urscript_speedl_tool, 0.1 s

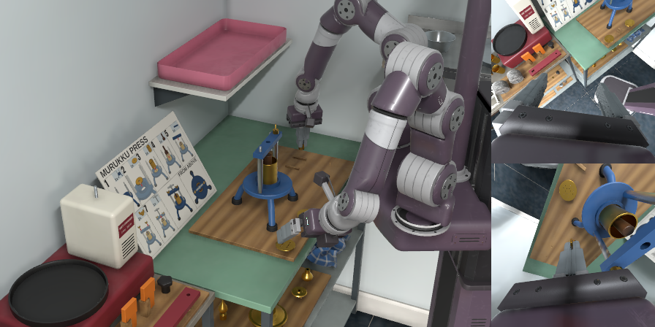R 166 1032 1895, -4 99 15, -96 0 -27, 3. L 122 920 1259, -41 73 54, 91 27 33, 94. Base. Camera 1269, 0 50 86, 100 0 0

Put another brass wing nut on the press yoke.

speedl(in_tool([0.034, 0.185, -0.143, -0.14, -0.08, -0.77]), a=5) # right
rq_move(255) # right
speedl(in_tool([0.000, 0.000, 0.000, 0.00, 0.00, 0.00]), a=5) # left
rq_move(0) # left
set_base([0.000, 0.000, 0.00])
